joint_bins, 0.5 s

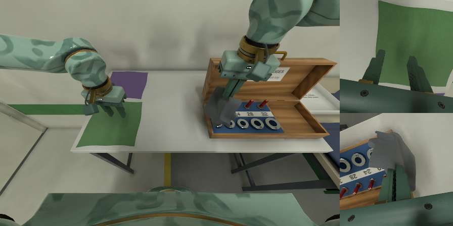R joints 130 46 -107 120 -99 102 -134, 399 -180 228, 0 1 -100, 12 99 1, 3. L joints 125 47 -120 125 -105 85 -140, 397 201 128, 0 1 -100, 12 99 0, 38. Torso joints 313. Base. Head 0 54. Camera 149 0 479, 58 0 -81, 0 -100 0

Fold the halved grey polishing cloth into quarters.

136 150 121 137 123 136 109 11 128 128 128 128 128 128 128 89 128 128 128 128 128 128
